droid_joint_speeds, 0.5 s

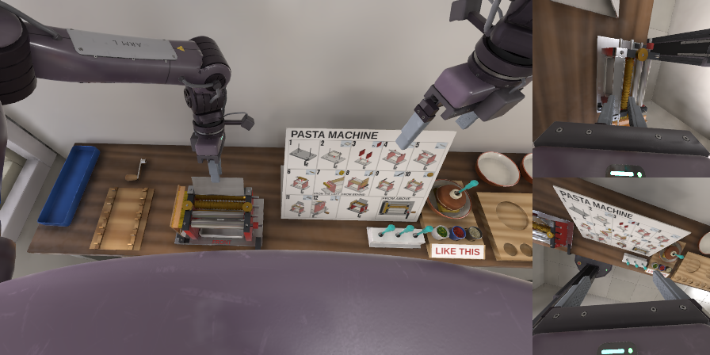R joints 156 58 -138 127 -82 31 127, 377 -279 437, 0 0 -100, 34 -94 0, 110. L joints 94 20 -122 82 -72 28 58, 425 127 192, -41 1 -91, -91 2 41, 22. Torso joints 935. Base. Head 0 63. Camera 120 -2 775, 45 0 -89, 0 -100 0

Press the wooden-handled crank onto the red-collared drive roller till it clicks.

[0.01, -0.01, 0.01, -0.01, -0.01, 0.02, 0.00, 0.00, 0.29, 0.27, 0.03, 0.31, 0.05, 0.02, 0.58, 0.80, -0.005, 0.000, 0.000, 0.000, 0.00, 0.00]
